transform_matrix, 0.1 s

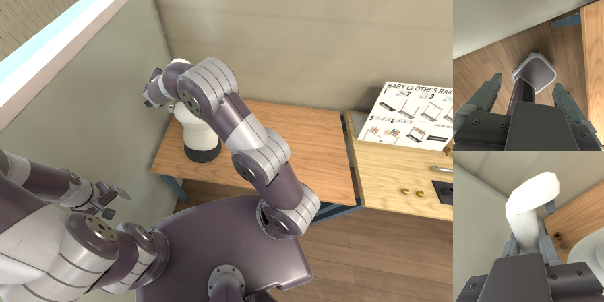R 658 34 431, 89 -17 -43, -41 -73 -55, 35. L 234 312 295, 0 0 -100, 56 -83 0, 94. Base. Camera 6 -16 908, 48 -13 -87, -27 -96 0
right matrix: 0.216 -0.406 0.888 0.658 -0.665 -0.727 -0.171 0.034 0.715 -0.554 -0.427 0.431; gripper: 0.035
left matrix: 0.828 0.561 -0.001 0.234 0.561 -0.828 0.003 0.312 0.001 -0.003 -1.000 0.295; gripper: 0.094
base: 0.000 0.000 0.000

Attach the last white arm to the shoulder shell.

right matrix: 0.178 -0.372 0.911 0.657 -0.543 -0.809 -0.225 0.075 0.821 -0.454 -0.346 0.408; gripper: 0.026
left matrix: 0.828 0.561 -0.001 0.234 0.561 -0.828 0.002 0.312 0.001 -0.003 -1.000 0.294
